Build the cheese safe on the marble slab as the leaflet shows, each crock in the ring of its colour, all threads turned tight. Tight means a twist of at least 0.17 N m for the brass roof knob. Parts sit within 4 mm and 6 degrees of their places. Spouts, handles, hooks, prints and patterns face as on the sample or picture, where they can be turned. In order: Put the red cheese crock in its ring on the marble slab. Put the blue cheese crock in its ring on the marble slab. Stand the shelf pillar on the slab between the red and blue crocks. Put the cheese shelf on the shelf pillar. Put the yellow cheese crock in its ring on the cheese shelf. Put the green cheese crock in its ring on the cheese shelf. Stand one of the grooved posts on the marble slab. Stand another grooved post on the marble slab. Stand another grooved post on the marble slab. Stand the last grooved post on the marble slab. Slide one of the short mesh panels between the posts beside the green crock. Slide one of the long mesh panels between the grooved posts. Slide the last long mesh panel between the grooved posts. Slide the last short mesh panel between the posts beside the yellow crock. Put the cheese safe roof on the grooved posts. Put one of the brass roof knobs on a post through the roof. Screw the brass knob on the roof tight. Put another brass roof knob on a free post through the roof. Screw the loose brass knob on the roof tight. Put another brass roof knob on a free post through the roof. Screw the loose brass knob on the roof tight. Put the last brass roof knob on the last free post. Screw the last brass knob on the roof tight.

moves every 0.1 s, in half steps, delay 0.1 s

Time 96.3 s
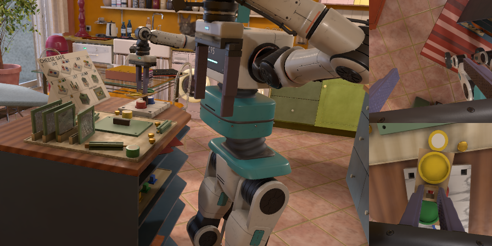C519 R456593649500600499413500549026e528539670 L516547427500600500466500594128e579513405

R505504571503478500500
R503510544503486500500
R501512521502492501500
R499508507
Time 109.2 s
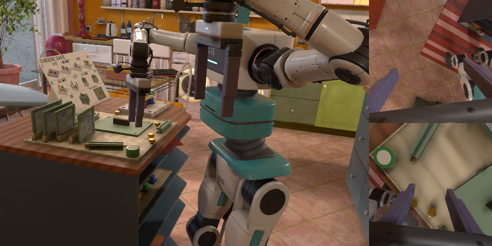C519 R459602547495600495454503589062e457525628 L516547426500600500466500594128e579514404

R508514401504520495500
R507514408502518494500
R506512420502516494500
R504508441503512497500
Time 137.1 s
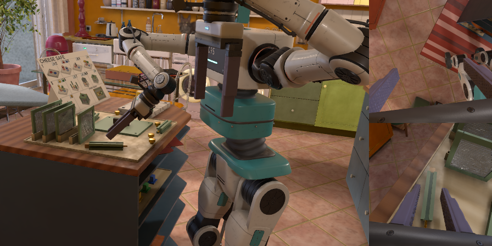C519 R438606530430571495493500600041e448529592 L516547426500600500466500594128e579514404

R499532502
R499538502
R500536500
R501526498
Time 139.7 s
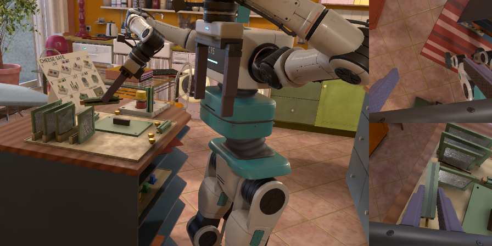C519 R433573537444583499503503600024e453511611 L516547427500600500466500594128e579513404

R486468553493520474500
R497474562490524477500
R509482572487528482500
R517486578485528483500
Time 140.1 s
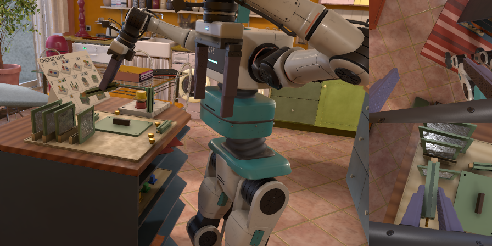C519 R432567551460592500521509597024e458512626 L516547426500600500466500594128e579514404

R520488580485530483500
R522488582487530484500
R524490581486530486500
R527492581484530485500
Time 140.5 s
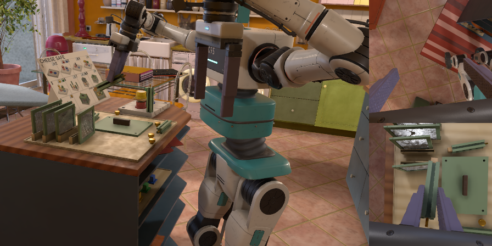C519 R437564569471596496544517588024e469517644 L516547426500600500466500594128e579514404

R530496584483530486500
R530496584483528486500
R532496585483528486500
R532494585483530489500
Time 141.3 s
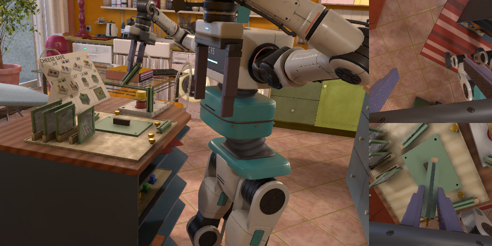C519 R450563604483596479579526555024e503533667 L516547426500600500466500594128e579514404

R536500583480528486500e584540511
R535498584479528488500e592520507
R535498584480528489500e593500503
R535498584480528489500e594484498
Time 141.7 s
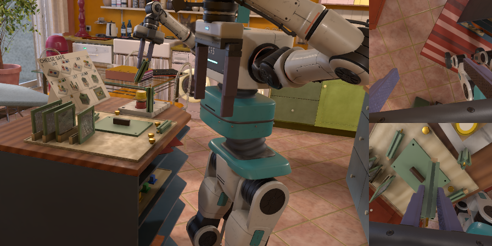C519 R459562625486592465592525529024e528541669 L516546427500600500466500594128e579513404

R535498584480528489500e585472494
R535498584480528489500e577462490
R536498583479526488500e568452488
R537498584478526490500e557444487 Le502500501
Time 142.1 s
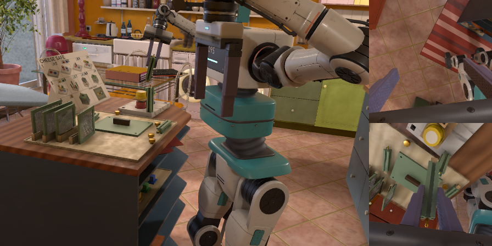C519 R466562642485588454598521508024e542536668 L516547427500600500466500594128e579513404

R536498586478526490500e538452487
R535496587478526490500e519472492
R535498584478526490500e505472497
R535502584479526488500e497464497
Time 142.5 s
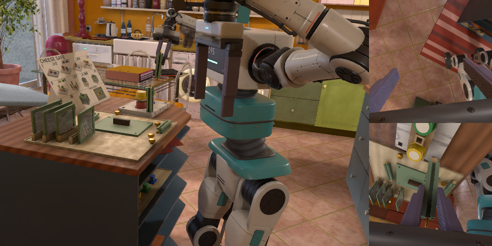C519 R475561663480578441598511482024e551525665 L516546427500600500466500594128e579513404

R531510576480524489500e488464498
R525520564483520492500e480472502
R518542545489514494500e482498506
R510562526494508495500
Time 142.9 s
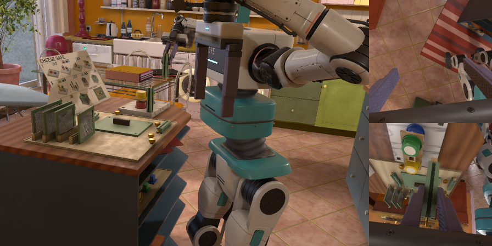C519 R481564677475571435594502467024e548520665 L516547426500600500466500594128e579513404

R504576511
R502584504
R500580500
R500570500
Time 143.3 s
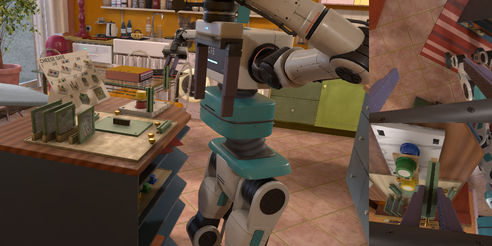C519 R482583679475570433594500465024e546526667 L516547426500600500466500594128e579513404

R500552500
R500532500
R500514500
hold
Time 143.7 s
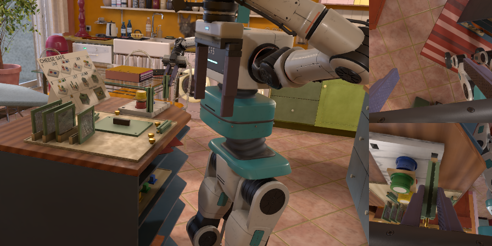C519 R482591679475571434594500465024e546529667 L516547427500600500466500594128e579513404

hold
R502502501
R502506501
R500510500
R500512500
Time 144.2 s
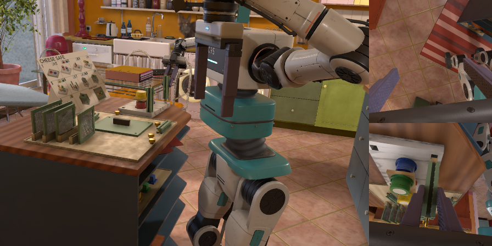C519 R482592679475571434594500465024e546530667 L516547427500600500466500594128e579513404

R500514500
R500516500
R500520503501500498500e500512500
R500522503
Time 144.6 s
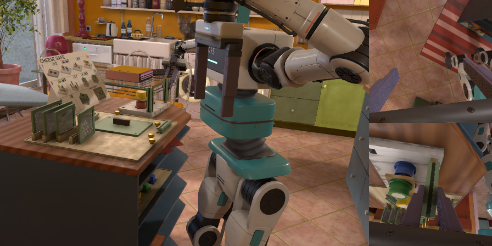C519 R482595679475571434594500465024e545531667 L516547426500600500466500594128e579513404

R500520503504500498500
R502516501
R500512503
hold
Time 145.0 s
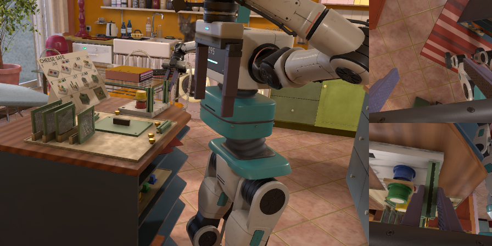C519 R482598679475571434594500465024e545532667 L516547426500600500466500594128e579513404

hold
R502514504
R502516504
R502518504505500497500
R502520504
hold
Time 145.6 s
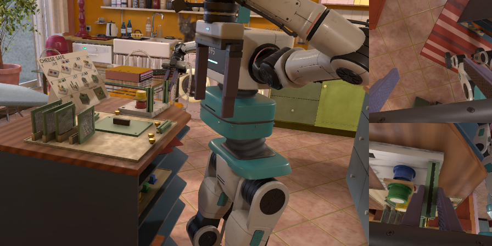C519 R482598679475571434594500465024e544532668 L516547426500600500466500594128e579513404

hold
R502510501504500498500
R500502500500500500513
R500500500
hold
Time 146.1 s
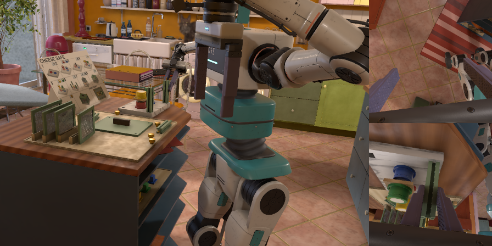C519 R482598679475570433594500465032e545532667 L516547427500600500466500594128e579513405

hold
R500498500
R502492507
R506480512
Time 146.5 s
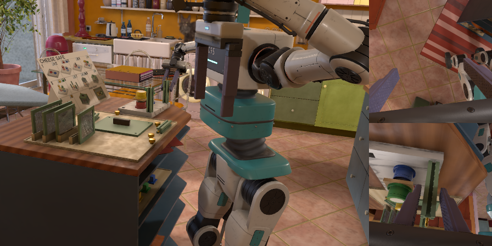C519 R482597679475571434594500465037e545532667 L516546426500600500466500594128e579513405

R506460518
R506440518
R503428513
R496424502e497474500
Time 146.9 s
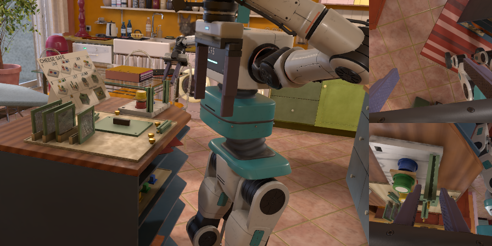C519 R483585683475571434594500465037e544527668 L516546427500600500466500594128e579513405

R481440482500498500500e504486498
R465466461500496500500e504490498
R450494444497494500500
R439514433497494500500
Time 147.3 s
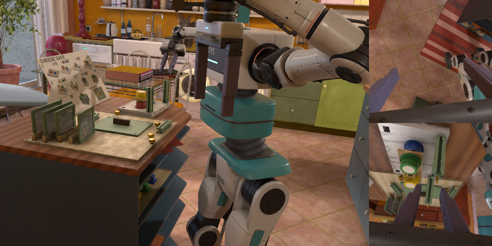C519 R478576678477571434594500467037e544524667 L516546426500600500466500594128e579513404

R432522428500496500500
R432524428500496500500
R432524428499494502500e472510506
R432526428499494502500e465518508
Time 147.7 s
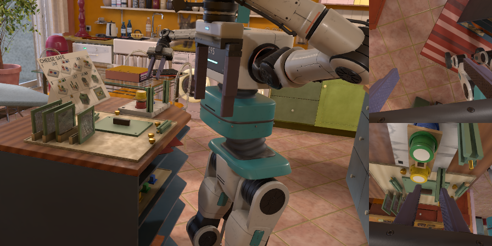C519 R461581659480571432596500472037e539525668 L516547426500600500466500594128e579513405

R432526428500494500500
R432524428502494501500
R432524428502496501500
R432524428499496502500
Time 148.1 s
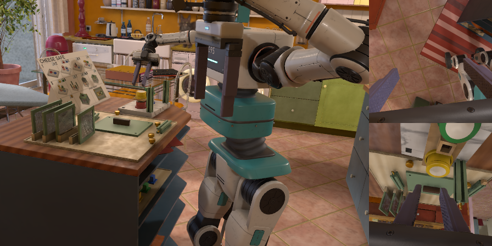C519 R446587643483571432597500476037e528527670 L516547426500600500466500594128e579513404

R432524428499494502500e436514500
R431524429500494500500e431514496
R431524429500496500500e431516493
R432526428500496500500
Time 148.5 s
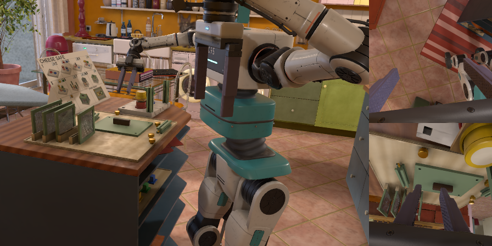C519 R431593627487571430598499481037e513530669 L516546426500600500466500594128e579513404

R432524428500496503500
R432524428502496501500
R432524428500494500500
R434526432500494500500
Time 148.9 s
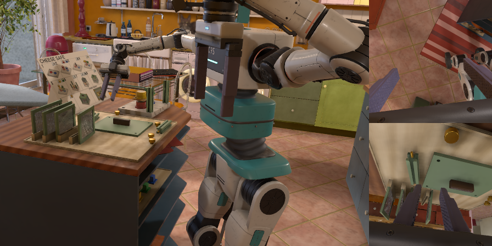C519 R415598611490571430599499485037e495533664 L516547426500600500466500594128e579513404

R444528442
R456528452500498503500
R473524470
R486518486
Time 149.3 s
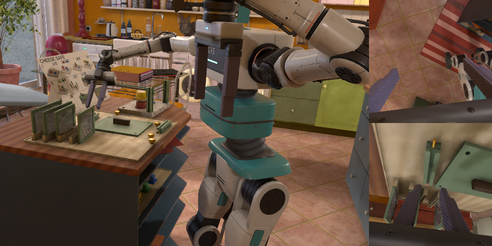C519 R406604600491571430599500488037e483536657 L516547426500600500466500594128e579513404

R494510495500500500500
hold
hold
hold
R500502503
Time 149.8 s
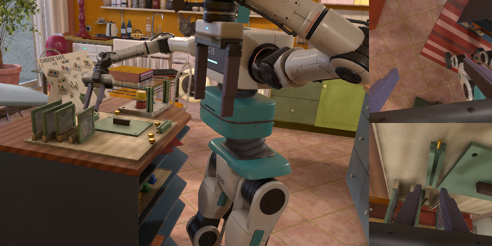C519 R405606599491571430599500488037e482537656 L516547426500600500466500594128e579513404

R500508503
R499522502
R500534500
R502538501
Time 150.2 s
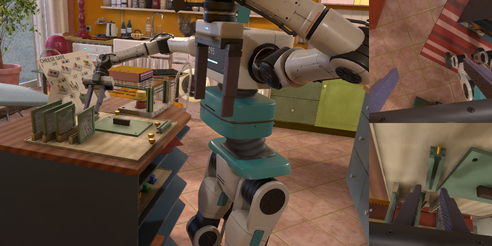C519 R405610600492571430599500488037e481538656 L516547426500600500466500594128e579513404

R502536501
R500526500
R500516500
hold
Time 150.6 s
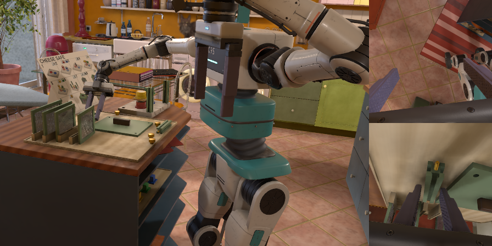C519 R405616600491571430599500488037e480540654 L516547426500600500466500594128e579513404

R500502500
R500500500500500500478
hold
hold
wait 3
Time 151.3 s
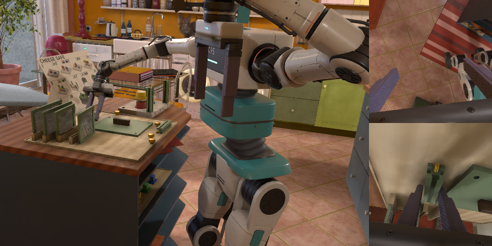C519 R405616600491571430599500488024e480540654 L516547426500600500466500594128e579513404

hold
hold
R500490500
R500476500
R500454500
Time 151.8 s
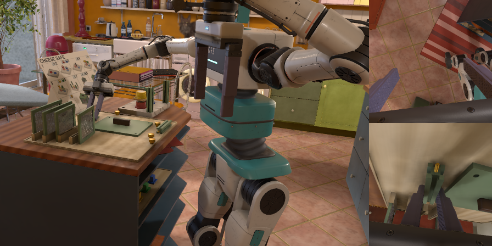C519 R405614600491571430599500488024e480539655 L516547427500600500466500594128e579513404

R500440503
R506440512506500499500
R512448523513500497500
R520464539521502494500
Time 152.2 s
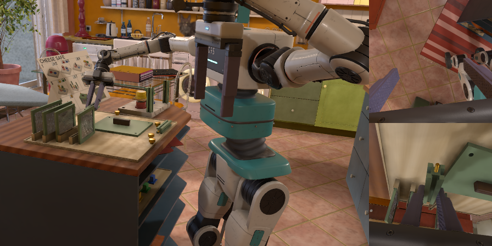C519 R406601603492574433599500488024e484535658 L516547426500600500466500594128e579513404

R526482554526504493500
R530492565530504491500
R532496569533504491500
R532498569535504492500
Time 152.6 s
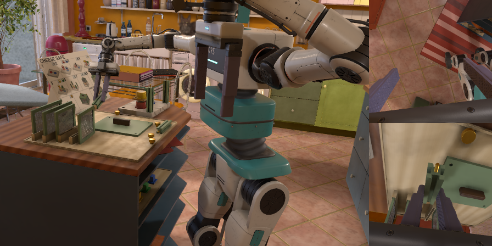C519 R412598616495588452599497484024e490533661 L516547427500600500466500594128e579513404

R533498570535504492500
R535498572533504491500
R533496570533504491500
R533494570533504491500
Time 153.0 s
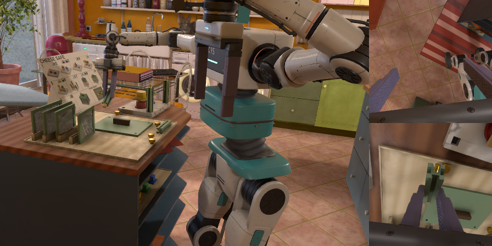C519 R420598632499597477598496479024e494532663 L516547427500600500466500594128e579513404

R533494570535502492500
R533494570536502490500
R535494572534504489500
R535494572533504491500
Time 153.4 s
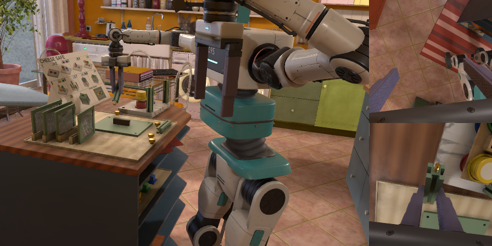C519 R428596648506600503597495476024e497531664 L516547426500600500466500594128e579513404

R535492572535504492500
R533490570535504492500
R533490570535504492500
R533490570535504492500
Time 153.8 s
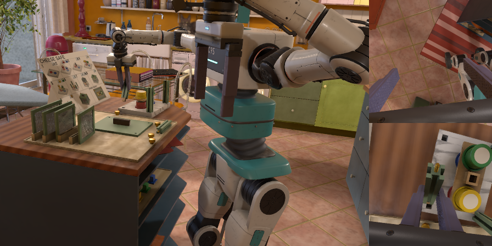C519 R435594664512595528596496472024e499531665 L516547426500600500466500594128e579513404

R533488570533504491500
R536488570534504489500
R534488569536504490500e510506503
R531492566533504494500e510508503 Le500504500
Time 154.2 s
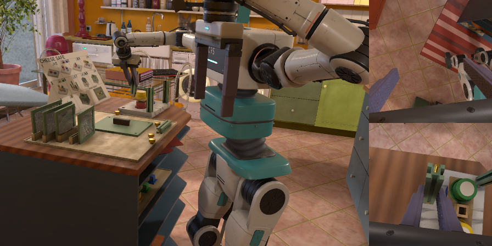C519 R443592680520583552595498468024e502531666 L516547426500600500466500594128e579514405

R529498559529504493500
R522510546522504495500
R516522531517502495500
R510526516
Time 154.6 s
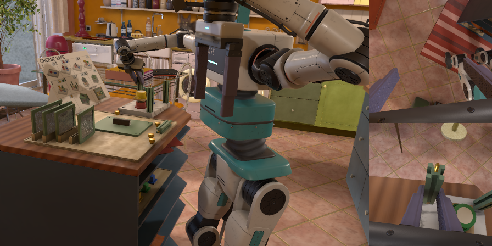C519 R448593690524573564594500465024e503532666 L516546426500600500466500594128e579514405

R503522505503500500500
R502512501
R498504499
hold
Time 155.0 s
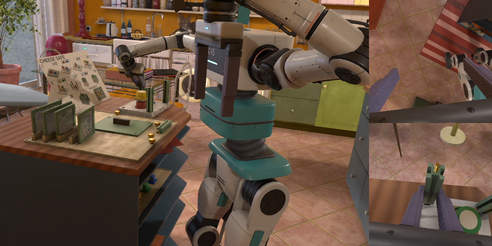C519 R449597691525571566594500465024e502532666 L516547426500600500466500594128e579514405

hold
R500502500
R500506500
R500510500
R502512501
R502516501
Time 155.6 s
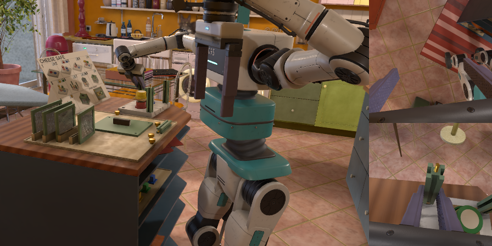C519 R449598691525571566594500465024e502532666 L516547426500600500466500594128e579514405

R500518500499500502500
R498518499497500500500
R498522499
R498522499497500500500
